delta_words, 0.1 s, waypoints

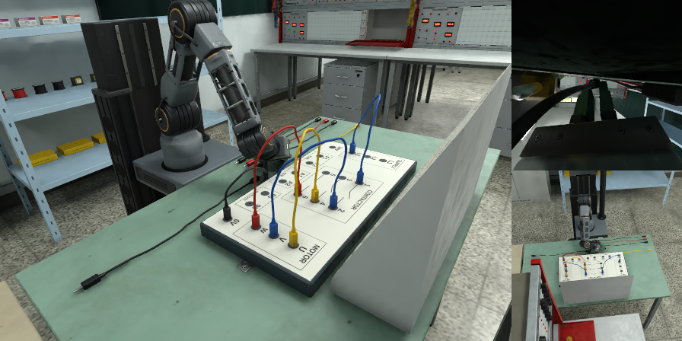R 56 404 874, 38 54 75, -92 25 30, 12. Base. Camera 431, -2 46 89, 100 5 0

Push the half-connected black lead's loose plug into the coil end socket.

R left 7 up 25 near 1 tipnear 3 ccw 3 tipleft 2 close 12 B500500500
